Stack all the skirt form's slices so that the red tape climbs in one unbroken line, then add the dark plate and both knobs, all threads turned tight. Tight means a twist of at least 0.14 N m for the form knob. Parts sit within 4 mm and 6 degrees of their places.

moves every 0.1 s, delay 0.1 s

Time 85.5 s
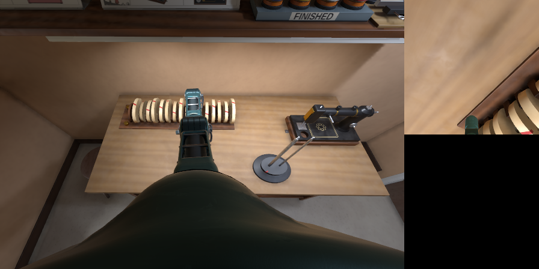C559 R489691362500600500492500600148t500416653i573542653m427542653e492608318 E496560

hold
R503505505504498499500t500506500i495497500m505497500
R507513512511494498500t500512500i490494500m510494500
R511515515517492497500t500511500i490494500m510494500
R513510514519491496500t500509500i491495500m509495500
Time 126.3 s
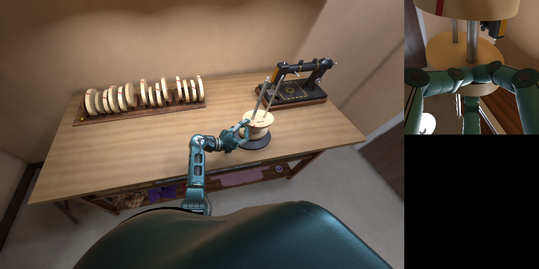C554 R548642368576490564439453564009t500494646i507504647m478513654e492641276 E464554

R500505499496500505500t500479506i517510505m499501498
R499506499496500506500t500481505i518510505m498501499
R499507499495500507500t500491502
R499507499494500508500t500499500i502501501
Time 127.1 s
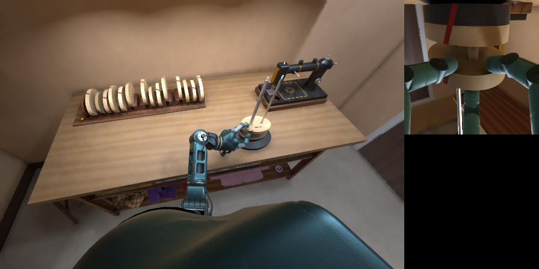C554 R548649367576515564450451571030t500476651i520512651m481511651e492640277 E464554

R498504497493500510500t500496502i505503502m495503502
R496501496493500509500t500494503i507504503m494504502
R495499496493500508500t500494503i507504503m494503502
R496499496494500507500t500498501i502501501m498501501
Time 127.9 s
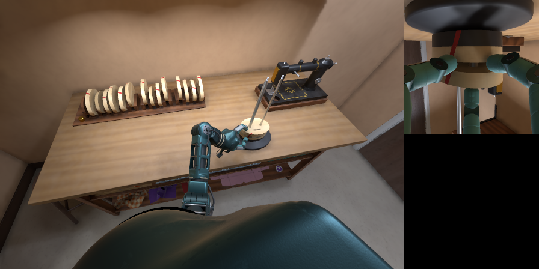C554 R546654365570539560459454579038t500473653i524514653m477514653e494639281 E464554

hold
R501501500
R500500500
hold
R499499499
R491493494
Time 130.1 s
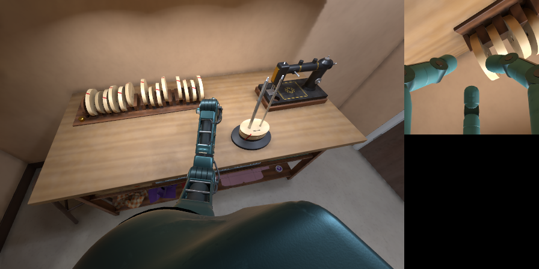C554 R504649404481550585444424532037t500473653i523513653m477513653e498627298 E464554

hold
hold
R500501500
hold
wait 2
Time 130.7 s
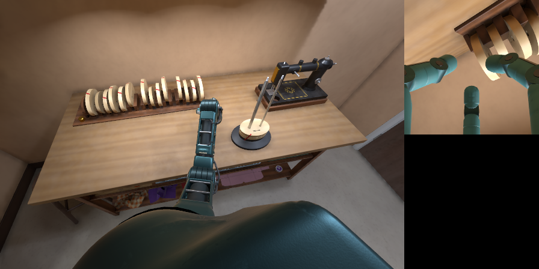C554 R504649404481550585444424532037t500473653i523513653m477513653e498627298 E464554

B505500500
B517500499
B533500502
B543501508
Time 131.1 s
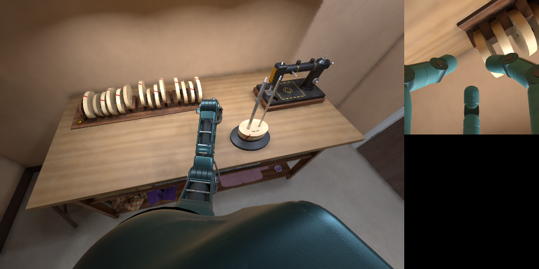C553 R504648404481549585444423532037t500473653i523513653m477513653e497627298 E464554

B543501511
R498501502 B532501509
B516501508
hold
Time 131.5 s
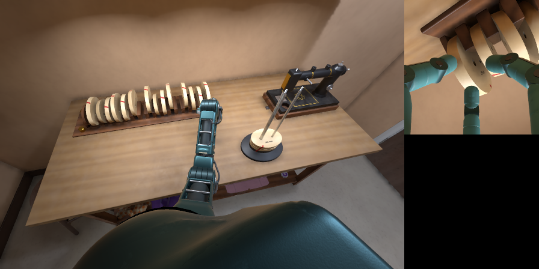C554 R505650403481550584444424533037t500473653i523513653m477513653e500627295 E464554

hold
hold
hold
hold
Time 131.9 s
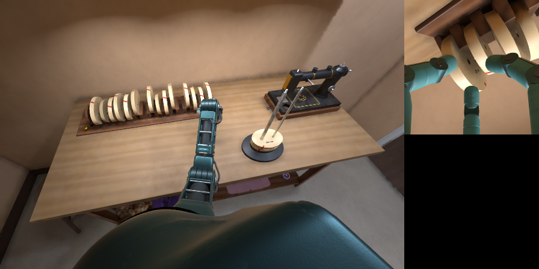C554 R504649404481549585444424532037t500473653i523513653m477513653e497627299 E464554

hold
hold
hold
hold
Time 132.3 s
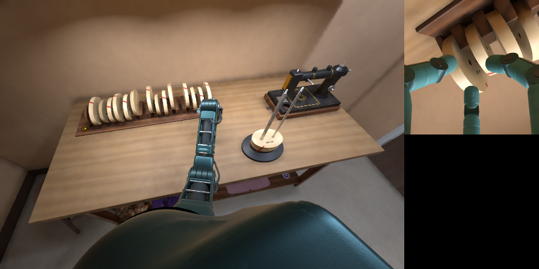C554 R504649404481550585444424532037t500473653i523513653m477513653e498627298 E464554

hold
R506504503500492500500 B500500500
R511507506500484500500
R513508509500483500500
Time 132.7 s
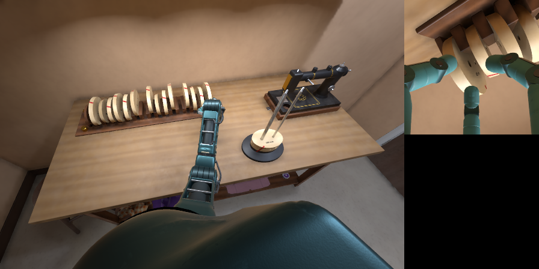C554 R506650404475550583442424528037t500473653i523513653m477513653e499627298 E464554

R509507512499486500500
R503504516499492500500
R498501518
R495500518
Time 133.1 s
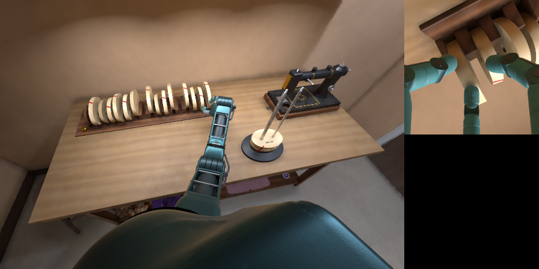C554 R508652410461550577438424518037t500473653i523513653m477513653e505621304 E464554

R494500515500501500500
R488501502500504500500
R480502488500507500500
R470503481500510500500
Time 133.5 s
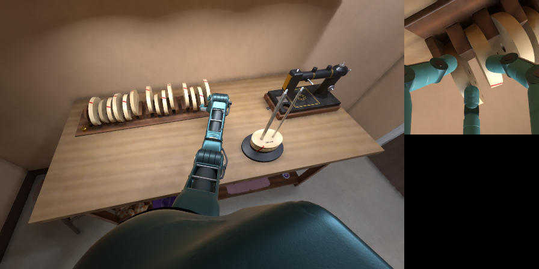C554 R504653413464550579439424521037t500473653i523513653m477513653e503617308 E464554

R465502481500512500500
R464502482500512500500
R467503487500511500500
R478502500500507500500
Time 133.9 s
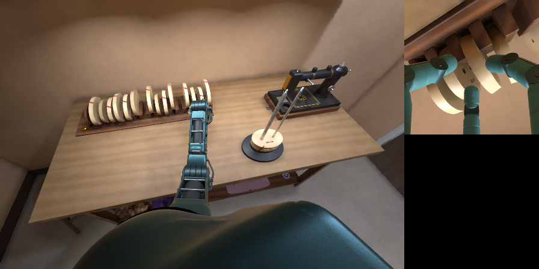C554 R490654406478550584443424531037t500473653i523513653m477513653e494626300 E464554

R489501513
R495500519
R498500517
R508497507
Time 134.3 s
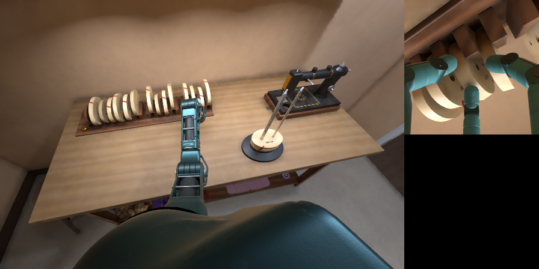C554 R485654411481550585444424533037t500473653i523513653m477513653e489624302 E464554

R520494497
R530491495
R533491499
R528492504
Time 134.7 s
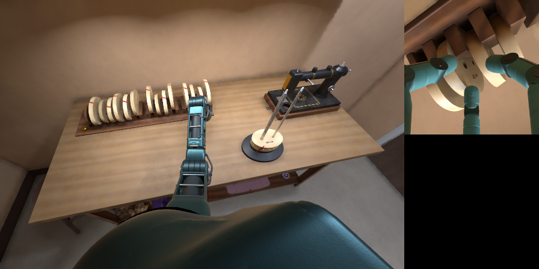C554 R495651411481550584444424533037t500473653i523513653m477513653e493623303 E464554

R518495508
R507500511
R500504512
R497506513
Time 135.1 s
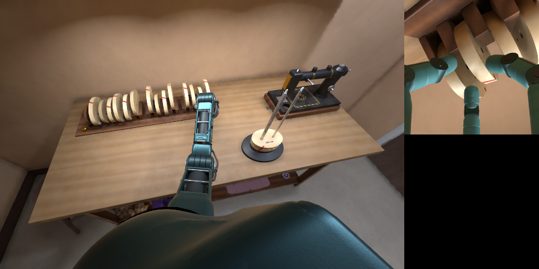C554 R501650414481550584444424533037t500473653i523513653m477513653e497620306 E464554

R497506512
hold
hold
R500500500
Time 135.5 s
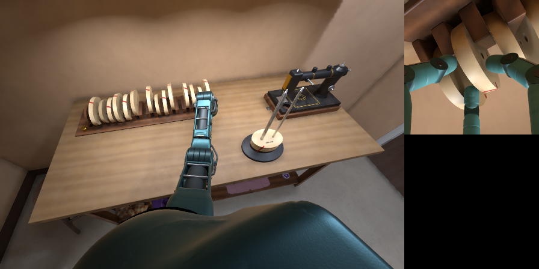C554 R500652418481550584444424533037t500473653i523513653m477513653e496616309 E464554

hold
hold
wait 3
R499499499
hold
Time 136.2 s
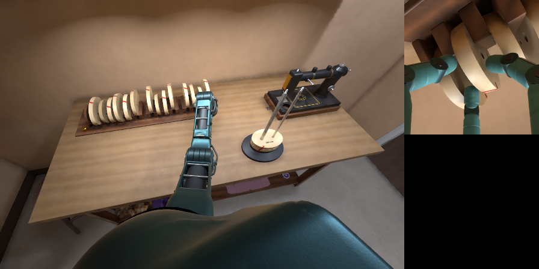C554 R500652418481550584444424533037t500473653i523513653m477513653e496616310 E464554

hold
hold
Rt500507500i495497500m505497500
R501500500
Rt500507499i495497499m505497499
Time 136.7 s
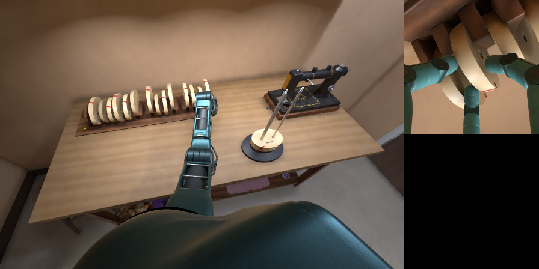C554 R500652418481550584444424533032t500476653i521512653m479512653e496616309 E464554

Rt500507499m505497499
Rt500506500i499499500m505497500
R500500500500500501500t500505500
R500500500500499501500t500506499i499499499m499500500
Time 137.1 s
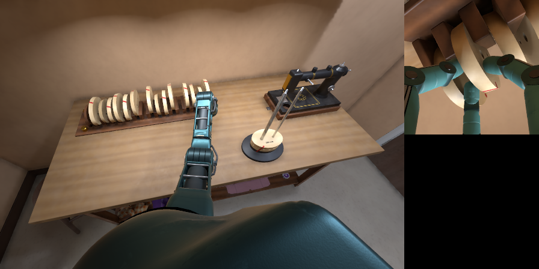C554 R500652418481550584444424533023t500483653i520512653m484509653e496616309 E464554

R501500501500499501500t500507499
R501500501500499501500t500507499
R501500500500499502500t500506499
R502500500500498502500t500507499i498499499
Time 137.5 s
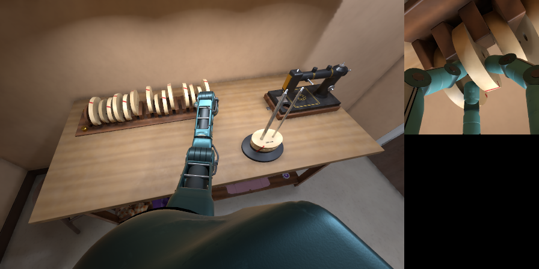C554 R500652418479550584445423532022t500488653i522513653m483510653e497615310 E464554

R502500501499498502500t500507499
R502500501499498502500t500505499m501500500
R502500500500499503500t500512492i482490491m515491492
R502501500500499502500t500522484i468481480m528484481
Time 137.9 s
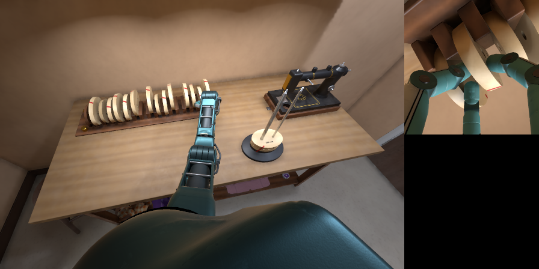C554 R501652418475550583447421531020t500492654i524514654m484509652e499614311 E464554

Rt500529477i459476469m534481471
Rt500527480i460477470m525486478
R501498499m524486479
R502493493501500501500
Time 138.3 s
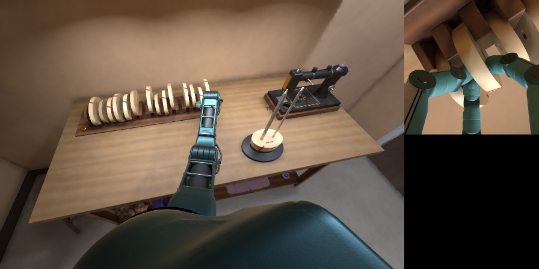C554 R501652418474549583448420531008t500495650i522513653m494503647e499614311 E464554

R504486485503500501500
R506478476506500501500
R507471469508500501500
R509465462510500502500
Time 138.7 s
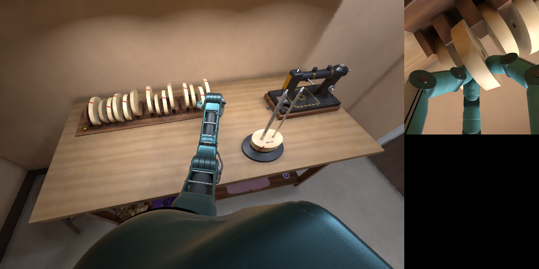C554 R503646411473545585449418527008t500495650i522513653m494503647e500621305 E464554

R511459458511501503500
R513458462512507508500
R516459470514514515500
R520463477514519519500
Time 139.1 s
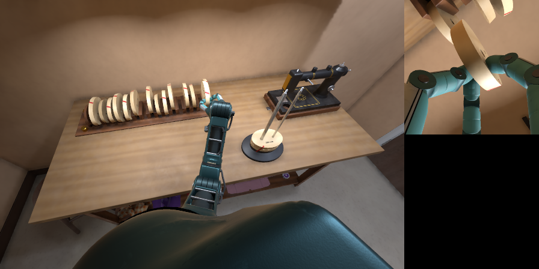C554 R508628395477528593458411517008t500495650i522513653m494503647e502632292 E464554

R522465480514520521500
R523465482514520522500
R524465482514520523500
R525465481514520523500
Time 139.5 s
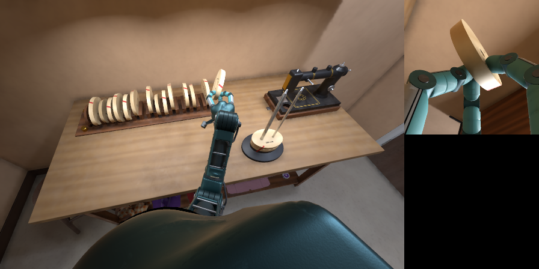C554 R518612387501505600491401505008t500495650i522513653m494503647e503636284 E464554

R525466480513519522500
R525465480514519522500
R525466480514519523500
R525466479515518523500
